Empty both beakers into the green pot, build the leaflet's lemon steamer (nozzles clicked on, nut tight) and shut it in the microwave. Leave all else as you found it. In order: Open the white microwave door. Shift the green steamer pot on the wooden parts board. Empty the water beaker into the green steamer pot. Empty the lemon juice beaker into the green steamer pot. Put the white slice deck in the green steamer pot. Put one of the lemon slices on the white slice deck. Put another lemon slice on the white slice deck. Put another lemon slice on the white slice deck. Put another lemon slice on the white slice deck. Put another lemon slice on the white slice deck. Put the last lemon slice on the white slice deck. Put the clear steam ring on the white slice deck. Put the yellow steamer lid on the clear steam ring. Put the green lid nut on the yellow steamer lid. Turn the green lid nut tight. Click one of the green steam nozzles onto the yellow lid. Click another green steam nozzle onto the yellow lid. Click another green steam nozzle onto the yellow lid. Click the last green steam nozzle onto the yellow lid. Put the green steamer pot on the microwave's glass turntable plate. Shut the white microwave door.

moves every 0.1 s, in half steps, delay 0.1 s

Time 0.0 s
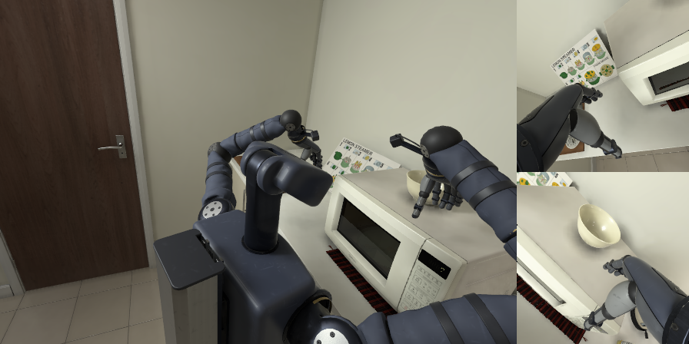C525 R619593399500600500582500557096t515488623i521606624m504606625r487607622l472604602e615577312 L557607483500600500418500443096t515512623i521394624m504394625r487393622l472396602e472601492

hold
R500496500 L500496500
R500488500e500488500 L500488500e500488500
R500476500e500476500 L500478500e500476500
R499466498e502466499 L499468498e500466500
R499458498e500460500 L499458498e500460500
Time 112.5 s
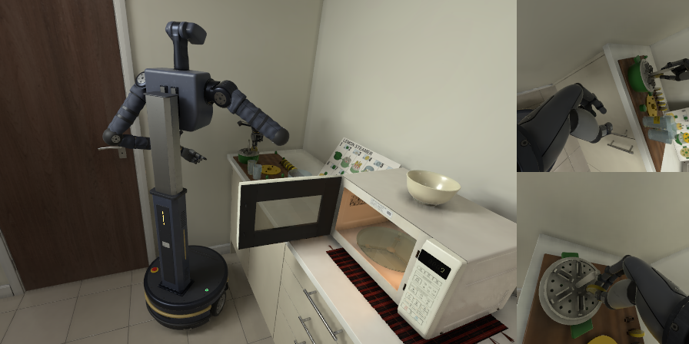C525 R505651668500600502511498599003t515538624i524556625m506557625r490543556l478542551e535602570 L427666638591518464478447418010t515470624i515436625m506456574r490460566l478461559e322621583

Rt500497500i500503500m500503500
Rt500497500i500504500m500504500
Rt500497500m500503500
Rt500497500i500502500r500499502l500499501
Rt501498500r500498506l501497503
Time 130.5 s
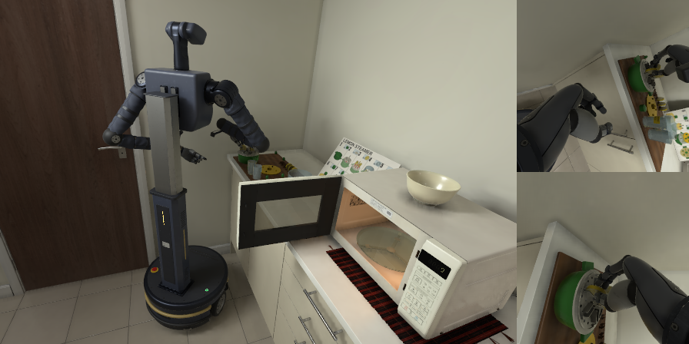C525 R483653671558582497512496599012t515533624i524560626m507561625r490543555l478542551e513623596 L427666639591518464478447418010t515470624i515436625m506456574r490460566l478461559e322621583

Rr500498506l500499504
R500494500r500498505l500498504
R500486500r500498507l501498506
R500468500
R500448500r500500504l501499504
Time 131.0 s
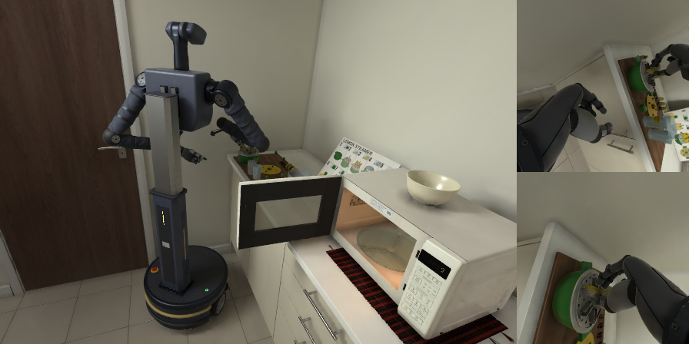C525 R483649671558582497512496599013t515533624i523561626m507561625r490540564l478539557e514622597 L427666638591518464478447418010t515470624i515436625m506456574r490460566l478461559e322621583

R505432497r500500502e510484524
R513424495499498503500
R539438488499492507500r500500501l500500501
R565464477500488513500
R587482467500486518500
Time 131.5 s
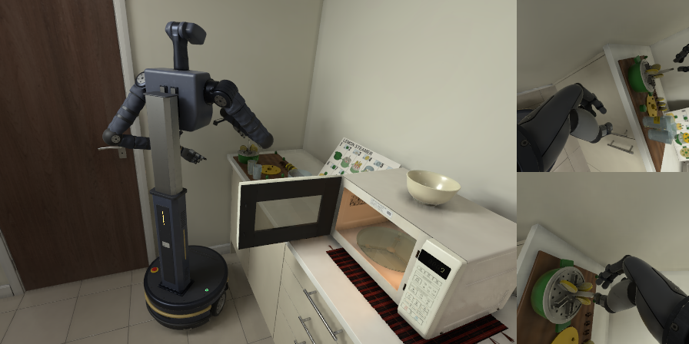C525 R488634669554584499508496600013t515533624i523561626m507561625r490540566l479539559e519618599 L427666639591518464478447418010t515470624i515436625m506456574r490460566l478461559e322621583

R596492463502482521500
R599498461502482521500e590380366
R600500463502482521500
R598500466501482522500
R596504467499482523500
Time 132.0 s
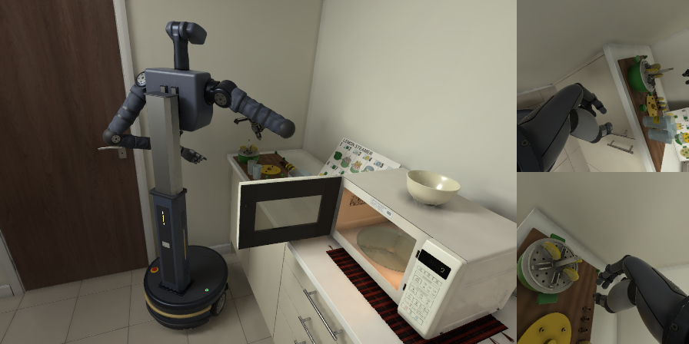C525 R514633659537593508492495600013t515533624i523561626m507561625r490540566l478539560e541591567 L427666638591518464478447418010t515470624i515436625m506456574r490460566l478461559e322621583

R594516468498482522500
R592532469500482521500
R580540471498486517500
R566540479499490514500
R554540483499490512500
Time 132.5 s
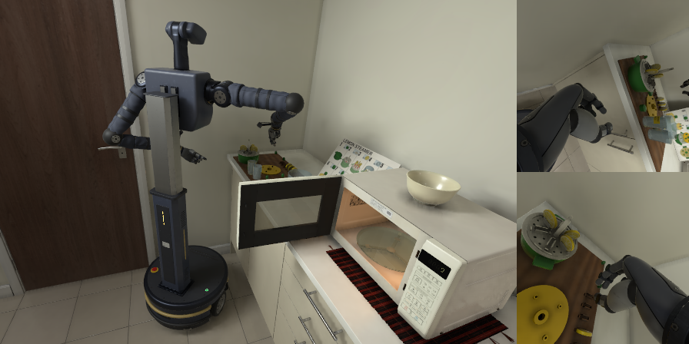C525 R536640651519598510478494597013t515533624i523561626m507561625r490540566l478539560e545559553 L427666638591518464478447418010t515470624i515436625m506456574r490460566l478461559e322621583

R551538482498492510500
R550536483498492510500
R548536484497490511500
R550538483497490511500
R559544480498488513500
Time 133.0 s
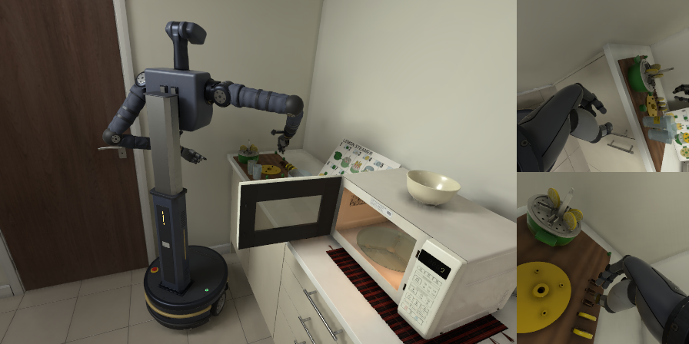C525 R550650646508599509471493595013t515533624i523561626m507561625r490540566l478539560e545561553 L427666638591518464478447418010t515470624i515436625m506456574r490460566l478461559e322621583

R566548479499488514500
R552538483499490512500
R533524489499492507500
R515510494
hold
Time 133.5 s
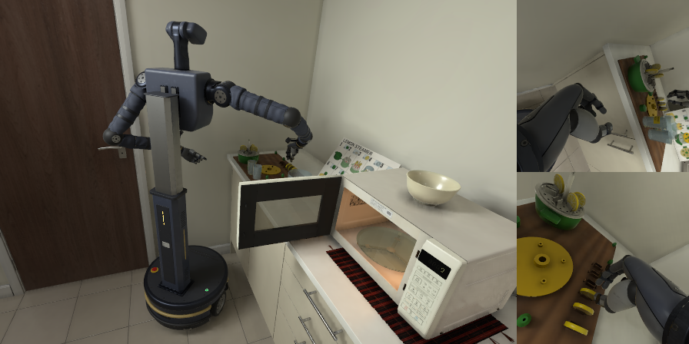C525 R563660642497600509463491593013t515533624i523561626m507561625r490540566l478539560e544576556 L427666638591519464478447418010t515470624i515436625m506456574r490460566l478461559e322621583

R497500499
hold
R500500500
hold
hold
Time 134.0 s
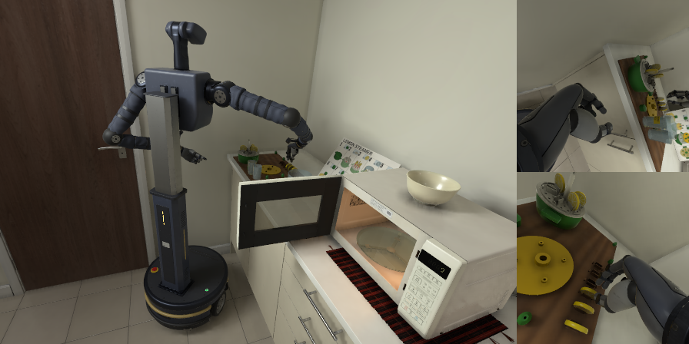C525 R562660642497600508463491593013t515533624i523561626m507561625r490540566l478539560e544576556 L427666638591518464478447418010t515470624i515436625m506456574r490460566l478461559e322621583

R501500502
hold
R500500500
hold
hold
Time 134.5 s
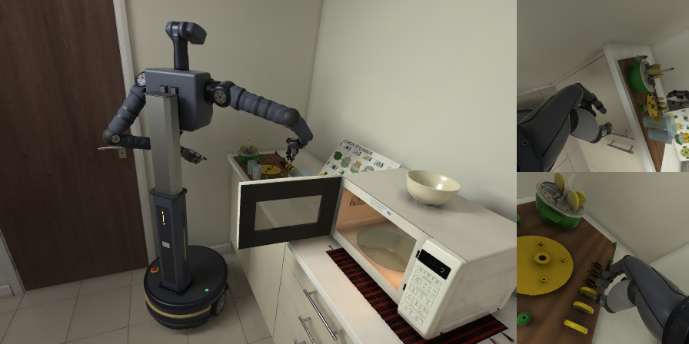C525 R563660642497600508463491593013t515533624i523561626m507561625r490540566l478539560e544576556 L427666638591518464478447418010t515470624i515436625m506456574r490460566l478461559e322621583

R500502500
R500508500
R497516499503500501500
R497522499504498503500
R498526501
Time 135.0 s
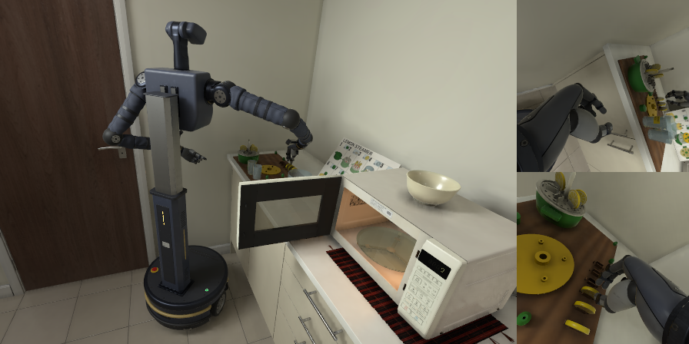C525 R562662642497599510463490592013t515533624i523561626m507561625r490540566l478539560e543577556 L427666639591518464478447418010t515470624i515436625m506456574r490460566l478461559e322621583

R498524501
R498520501
R500512500
R500506500
hold
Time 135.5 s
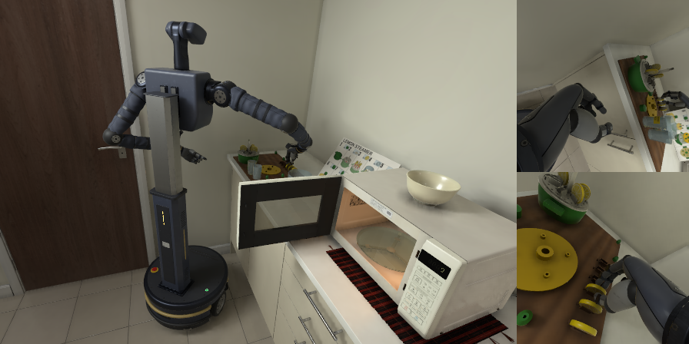C525 R562667642496599510463489592013t515533624i523561626m507561625r490540566l478539560e542582557 L427666639591518464478447418010t515470624i515436625m506456574r490460566l478461559e322621583

hold
hold
hold
hold
R498500501
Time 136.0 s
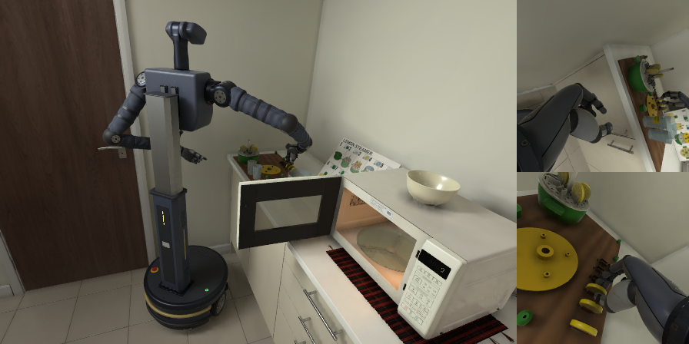C525 R562667642496599510463489592013t515533624i523561626m507561625r490540566l478539560e542583557 L427666638591518464478447418010t515470624i515436625m506456574r490460566l478461559e322621583

hold
hold
Rt500501500i500498499
Rt500505500i500494499m500495500
Ri500494500
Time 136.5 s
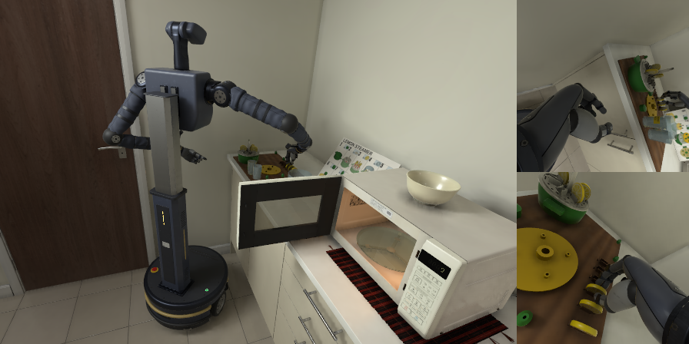C525 R562668642496599510463489592011t515534624i524559625m507560625r490540566l478539560e542583557 L427666638591518464478447418010t515470624i515436625m506456574r490460566l478461559e322621583

Rt500505500
Rt500505500i500501500m500495500
R499500498t500500499m500495500
Rt500503499i500497499m499499499
Rt501507497i499494499m499498498r500500499l500500499
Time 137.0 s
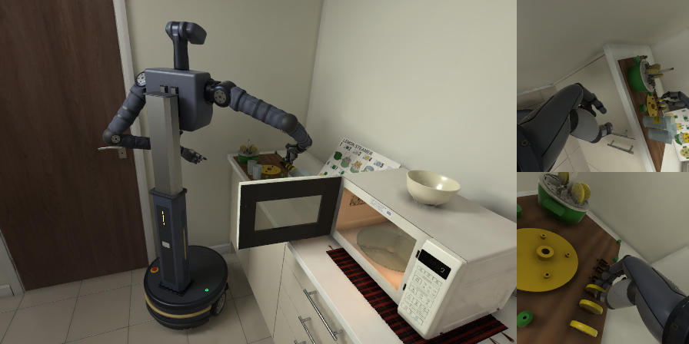C525 R562667642496599510463489592005t515537625i524557625m507556626r490540566l478539560e542583557 L427666638591518464478447418010t515470624i515436625m506456574r490460566l478461559e322621583

Rt501512496i499492498m499496497r500500497l501500497
R500494500t502513496m500495497
R500484500r500500497l501501497
R493468504500496500500r500500497l501501497
R482452509498488501500t501511496
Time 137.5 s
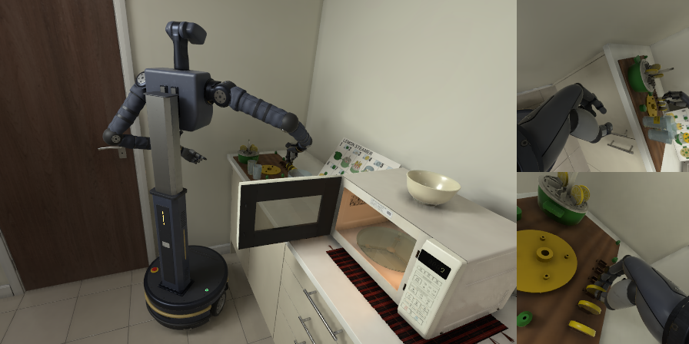C525 R561664642496599510462489592002t515539624i524555626m507556625r490540562l479540556e543580556 L427666638591518464478447418010t515470624i515436625m506456574r490460566l478461559e322621583

R466438518498478501500r500500497l500500498
R449430527496468502500
R438426533495460503500r500501497l500500498
R437426536493458504500
R436428537493458504500
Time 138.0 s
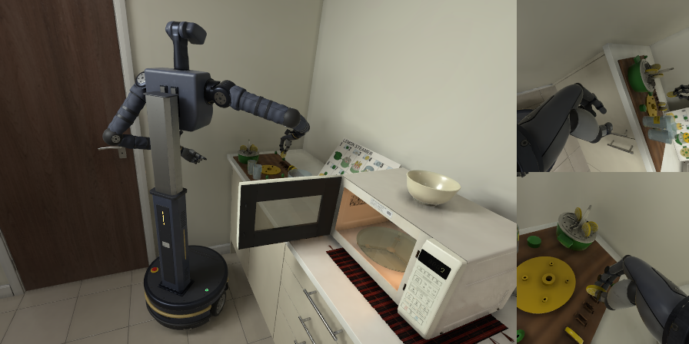C525 R550647648493600505439491579002t515539624i524555626m507556625r490541559l479540553e544576558 L427666638591518464478447418010t515470624i515436625m506456574r490460566l478461559e322621583

R435428535495456503500r500501498l500501499e505516547
R435430535495456503500
R433432536493456504500
R428448539493454504500i498493498r499501499l500501499
R425468542492452502500
